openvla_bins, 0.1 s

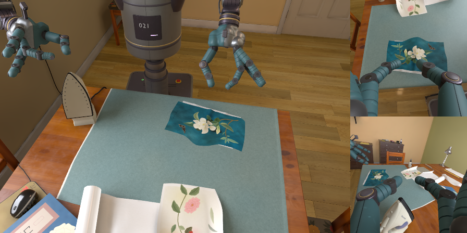R -435 -236 941, 79 49 -37, -59 44 -68, 36, tips 0 -34 231, 37 161 210, 0 31 234, -37 161 210. L 191 -144 1080, -13 99 6, -96 -14 24, 44, tips 0 38 232, 37 -164 207, 0 -35 234, -37 -164 207. Camera 859, 0 -69 -73

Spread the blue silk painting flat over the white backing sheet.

done
